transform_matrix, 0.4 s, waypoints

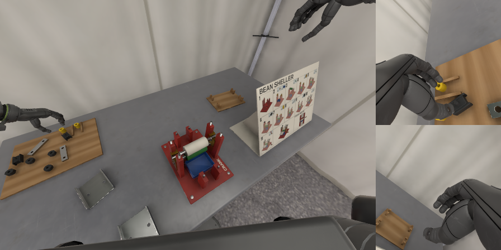R 531 -360 1159, 28 10 -96, 90 33 29, 35, tips 12 15 104, 18 63 105, 3 63 105, -11 64 102, -23 65 92. L 535 536 833, 0 -1 -100, -76 65 0, 39, tips 13 -14 104, 17 -65 106, 3 -65 105, -11 -66 102, -23 -67 92. Base. Camera 130 -7 1267, 64 -6 -77, -9 -100 0
right matrix: -0.345 0.897 0.277 0.531 0.939 0.331 0.098 -0.360 -0.004 0.293 -0.956 1.159; gripper: 0.035; thumb: 0.012 0.015 0.104; index: 0.018 0.063 0.105; middle: 0.003 0.063 0.105; ring: -0.011 0.064 0.102; little: -0.023 0.065 0.092
left matrix: -0.645 -0.764 -0.001 0.535 -0.764 0.645 -0.005 0.536 0.005 -0.003 -1.000 0.833; gripper: 0.039; thumb: 0.013 -0.014 0.104; index: 0.017 -0.065 0.106; middle: 0.003 -0.065 0.105; ring: -0.011 -0.066 0.102; little: -0.023 -0.067 0.092
base: 0.000 0.000 0.000

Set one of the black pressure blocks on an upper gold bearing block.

left matrix: -0.659 -0.752 -0.001 0.536 -0.752 0.659 0.003 0.539 -0.002 0.003 -1.000 0.763; gripper: 0.038; thumb: 0.013 -0.014 0.105; middle: 0.003 -0.065 0.106
